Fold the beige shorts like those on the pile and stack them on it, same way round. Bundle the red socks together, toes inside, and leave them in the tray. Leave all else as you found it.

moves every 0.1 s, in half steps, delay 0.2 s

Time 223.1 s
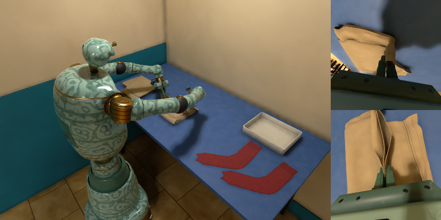C537 R521738564456583534574513565005e512671485 L491738598527583452574513565005e412671599

R512496510509500490500e503504490 L510496509509500490500
R511498512509500490500 L511498512509498490500
R515498513510500488500 L515498513510500488500
R516496515512500487500 L517498514512500487500
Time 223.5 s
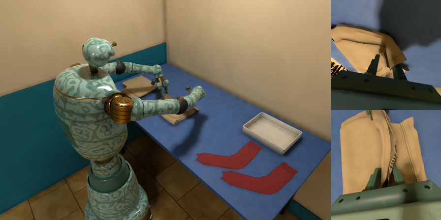C537 R523737566460584537575507566035e512672484 L493738599531584455575507566035e411671599

R518496516512500487500 L518496516512500487500
R522496517512502487500 L519496518513500485500
R523498522513502485500 L523498522513500485500
R525496522515500484500 L525496522513498485500
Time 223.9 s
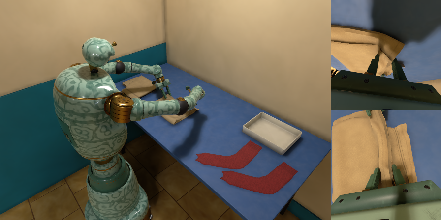C537 R526737569467584543574495567035e513672483 L497737603539584462575495566035e410671600

R525494522515500484500 L527494523514498483500
R523490520514500483500 L523492520515500484500
R518484518514500483500 L518486516515500486500
R515464513513500485500 L515464513513500485500
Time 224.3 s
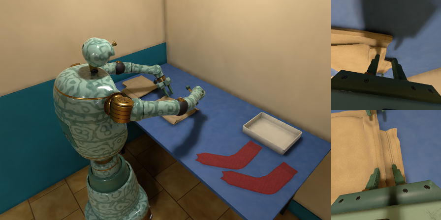C537 R532736573476582552573480565035e512673483 L502737607548582470573481565035e410671600

R510444507510500488500 L510444509510500488500
R504438499498502493500e521454487 L501438504508498500500
R499446491485504495500 L494442500507496512500
R496450484478504495500 L486450498506496521500
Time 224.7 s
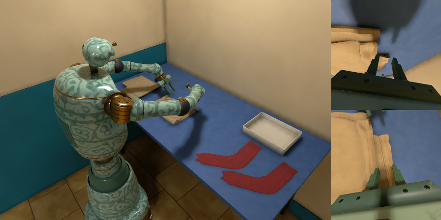C537 R535728576485580558570467563035e516668479 L505728610556580478571468563035e406667604

R494452479478504497500 L481452494506496523500e509444505
R490454472478504497500 L474454490506496523500e503444505
R487456467478504497500 L468456488506496521500e496448507
R486458464480504496500 L464458487504498520500e492454506
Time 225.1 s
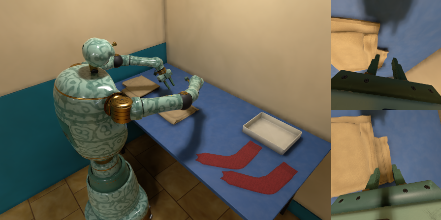C537 R534719574489587548571473565035e517659479 L503719610547587483573474563035e407659605

R485462462480502496500 L461460484504498520500
R481464459480502498500 L460464481505498518500
R478468456482502499500 L458468481505496518500
R476470455484502499500 L456470480503498518500
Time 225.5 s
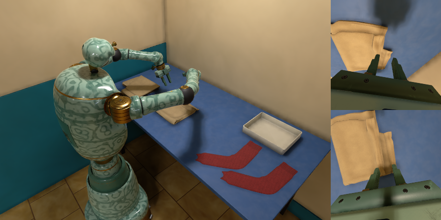C537 R532710567493593536573481566035e519650477 L496711607534593487574481564035e405648606

R476474455484502499500 L456472478504498516500
R477476458484502499500 L456476480504498516500
R479478460486502498500 L458478479502498513500
R478482462488502498500 L462482480500498513500
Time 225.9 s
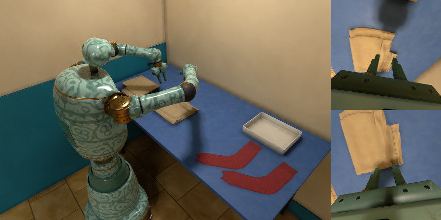C537 R527704556495597523574488566035e521641472 L486704603522597492574488566035e401639608

R480484464490502499500 L465484483501498511500
R488490478492500500500 L478490489502500507500
R497496491496500501500e498486501 L491496495
Re498492501
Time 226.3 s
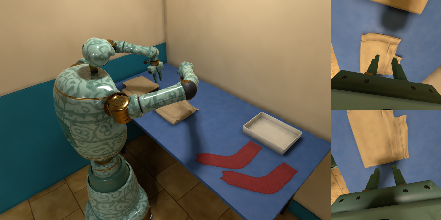C537 R523701550496599516575492566035e521638469 L479701600516599494574493567035e399636609

hold
hold
hold
hold
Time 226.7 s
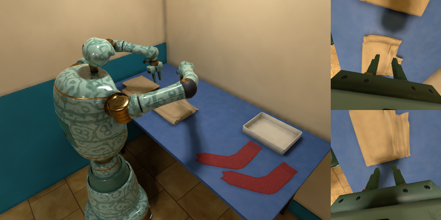C537 R523700549496599515575493566035e521636469 L478700600514599494574493566035e399635608

R486508491499500498527 L495508482502500501527
R472518481 L488518465e502494499
R463528472499500496500 L483526453506500502500
R459534469498500493500 L482532449506500502500
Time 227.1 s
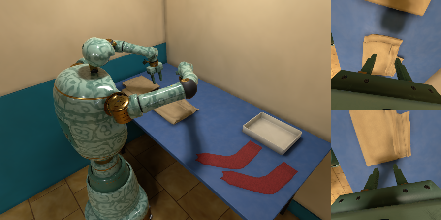C537 R520702547497599514575493566062e521636468 L477702596514599495574493566062e399635608

R459542469496500493500 L481540446508500502500
R459548469496502493500 L480548448508500502500
R463554472496502493500 L483552453508500502500
R468556474496500493500 L483556459508500502500
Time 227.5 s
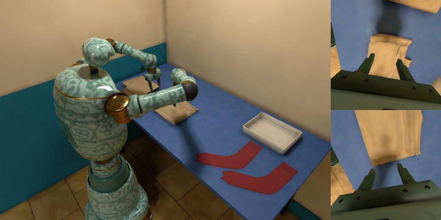C537 R512711541503599512575490566062e522638465 L473711586512599501574490566062e401635607

R475558480496500493500 L487558469510500503500
R480556483496500493500 L488558478508500502500
R486554490497500495500 L490556484506500502500
R492552491499500498500 L492552491504500501500
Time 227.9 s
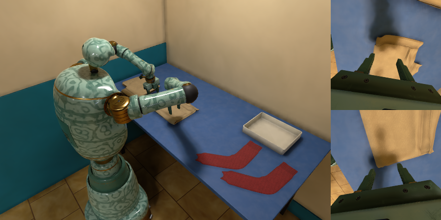C537 R507722537507599510575488565062e522641466 L471721579511599506575488566062e404638606

R495546494 L495546494
R497538497 L497540497e509522497
R498522499e498508508 L498524499e507508496
Le502502499
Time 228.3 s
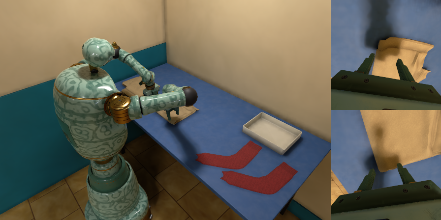C537 R505732535509599508574488566062e522647469 L469732577510599508575487565062e408644605

hold
hold
hold
hold
R500504500 L499504498
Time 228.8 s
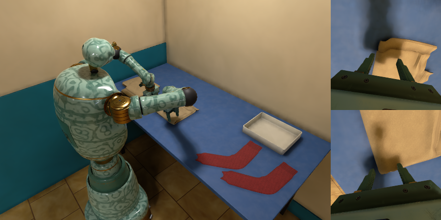C537 R505734535509599509574487566062e522648470 L469734577510599508575487565062e408645605

R500510500501500498500 L499510498
R500516500 L501518498
R500520500 L501520498502498501500
R501522498 L499520498
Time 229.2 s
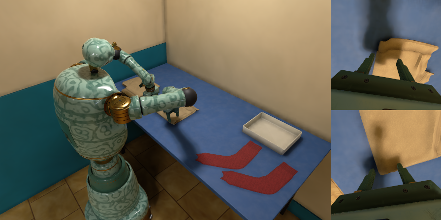C537 R506736536510599509574487566062e522649470 L469736577510599508575487565062e409647604

R501520498 L499520498
R500516500 L501518498
R500514500 L501514498
R500508500
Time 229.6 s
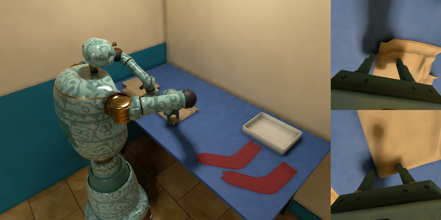C537 R506740536510599509574487566062e521652471 L469741577509599509574487566062e410649604

hold
hold
L498500499
R498502499 L500502500
L500504500
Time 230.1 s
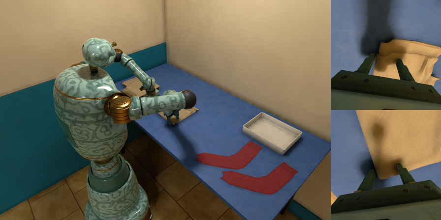C537 R506742536510599509574487566062e521653471 L469742577509599509574487566062e410650603

R500502500 L501504498
R500502500 L501504498
L500504500
R501502498 L500506500
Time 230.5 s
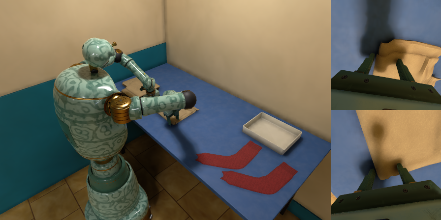C537 R506742536510599509574487566062e521653471 L470743577510599509574487566062e411651603

R501502498 L500506500
R500504500 L500504500
L499504502
L499506502
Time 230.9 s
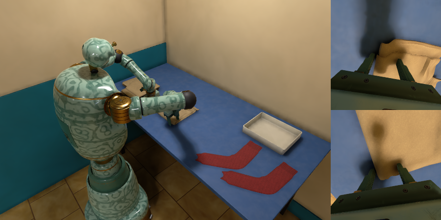C537 R506742536510599509574487566062e521654471 L470744577510599509574487566062e411652603

R498502499
hold
R500504500
hold
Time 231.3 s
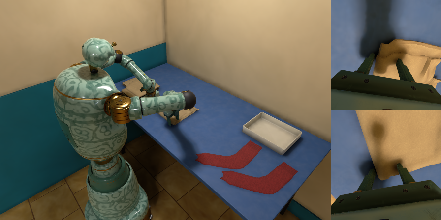C537 R506743536510599509574487566062e521654471 L470744577510599509574487566062e411652603

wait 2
R500502500 L500504500500500500500
R500504500498500501500 L500504500499500502500
R500504500497500503500
R500502500 L498502499499500502500
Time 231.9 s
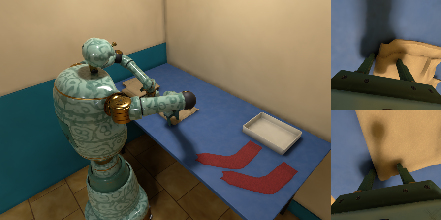C537 R506743536510599509574487566062e521654471 L470744577509599508574488566062e411652603

hold
R500502500 L500502500
L500504500
hold
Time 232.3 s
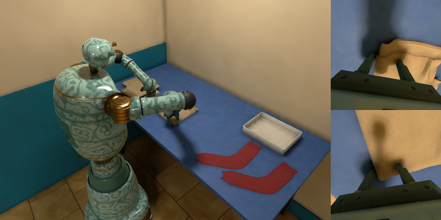C537 R506743536509599508574488566062e521654472 L470744577508599508574489566062e411652603

R500504500
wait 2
R502504501500500500497 L499502502500500500497
L501502502
R503502503500500500497 L503502503
R505502504501500498500 L503502503500500500497
R505502504501500498497 L505502506
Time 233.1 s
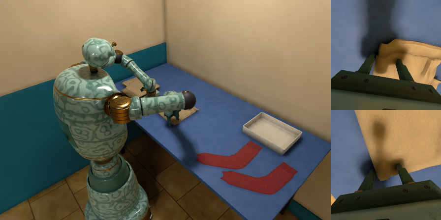C537 R506743536509599508574488566056e521654472 L470744577508599508574489566059e411652603

R505502504 L505502506501500498497
R505502504502500499497 L505502506
R505502506 L505504506502500499497
R505502504501502498497
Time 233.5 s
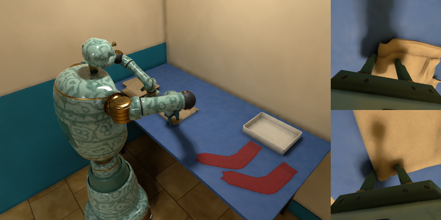C537 R507743537510599508574487566053e521654472 L471744578509599508574488566053e411652603

R506502506501502498500 L503502503500500500497
R507502504501500498497 L505502506501500498500
R506502506502500499500 L505504506501500498497
R505502504502500499497 L505502506
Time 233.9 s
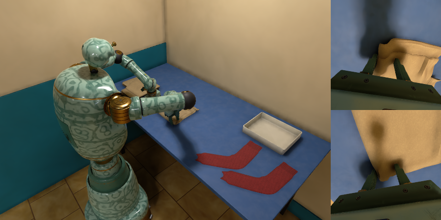C537 R508743537511599509574486565045e521655472 L472744578510599509574487566047e411653603

R507502504 L503502505502500501497
R507502504501500498497 L505504506502500499500
R507502504501500496500 L505504506502500499497
R507502504501500496497 L505502506
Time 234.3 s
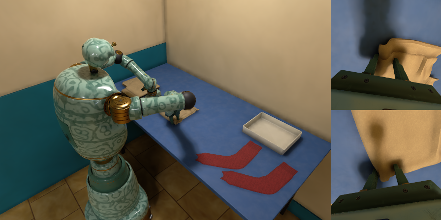C537 R509743538511599511574484565041e521655472 L473744579511599510574485566041e411653603

R507502504 L505502506500500500497
R507502504501500498497 L505502506501500498500
R505502504 L503504505502500499497
R505504504501500498497 L503504505
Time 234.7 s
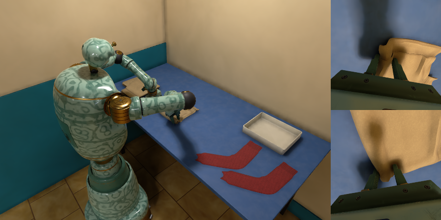C537 R509743539513598512574483565038e521655472 L474744580512599510574484565036e411653603

L501502504500500500497
R502502501500500500497
L499504502500500500497
R502504499500500500497
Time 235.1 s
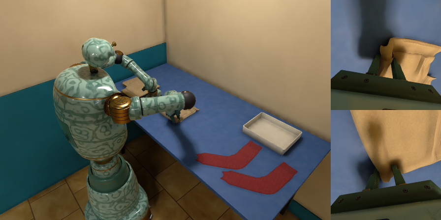C537 R510743540514598512574481565033e521655472 L474744580513599511574483565031e411653603

L499504502499500502497
hold
L498506499500500500497
L498504499502500501500
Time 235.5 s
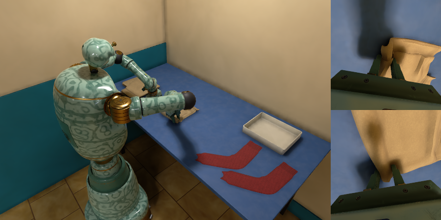C537 R510743540514598513574481565031e521655472 L474744581513599511574483565027e411653603

L498504501501500502497
L498506501499500502500
L498506501499500502497
hold
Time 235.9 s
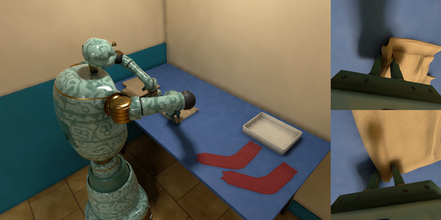C537 R510743540514598513574481565031e521655472 L474744581513598511574483565024e411653603

L498506499499500502497
R501504498498500499490 L498506499499500502490
R501504498498500499490 L496504499499500502490
R501504498498500501490 L496506499499500502492
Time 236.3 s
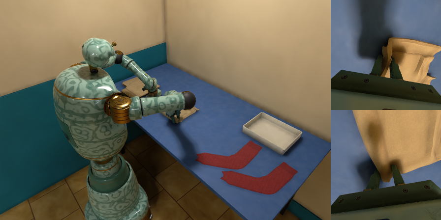C537 R510743540514598513574481565031e521655472 L475744581513598511574483565015e411653603

R501504498498500501490 L496506501499500502493
R501504498500500500490 L496506501499500502494
R499506498500500500491 L496504501499500502494
R499506498498500501493 L496506501499500502495
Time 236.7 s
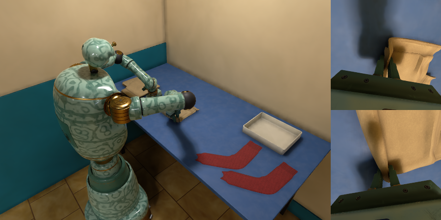C537 R510742540514598513574481565015e521655472 L475744581513598511574483565011e411653603

R499504498498500501493
R499504498498500499493 L496504501
R499504498498500499494
hold
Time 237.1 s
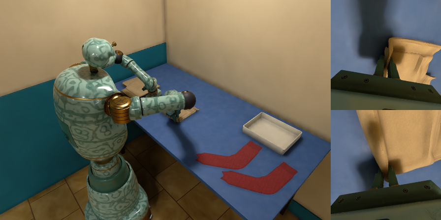C537 R510742540514598513574481565013e521654472 L474744581513599511574483565010e411653603

hold
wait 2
R502494499 L499494502500498500500
R504482501 L501482502502498499500
R507470504500500500500 L503468505
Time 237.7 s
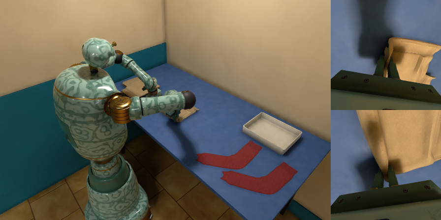C537 R510742540514598513574481565013e521654472 L474743581513599511574483565010e411652603

R509462505501498498500 L505460506502500499500
R510456507503498497500 L508454507503500497500
R512454510 L510452509505500497500
R513454512503500497500 L512450510505500497500
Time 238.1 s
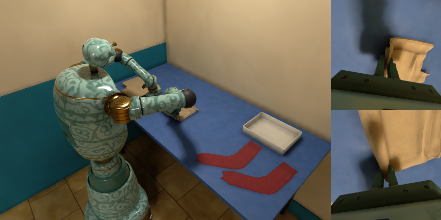C537 R511737541514598513573481565012e521651471 L475738582514598512574481565010e410649603

R513454512 L513452512504500495500
R514456510503500497500 L513454512
R514462510503500497500 L513458512503500497500
R512468510501500496500 L513466512503500497500
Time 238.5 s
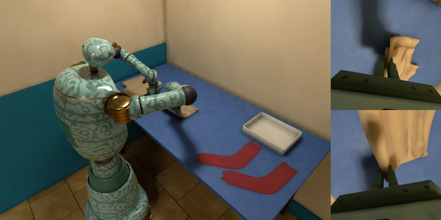C537 R514727543516598515573478565012e522646470 L478728584517597515573477564010e409643604

R510474509501502496500 L510474509
R506484506 L505484506
L501492502
hold
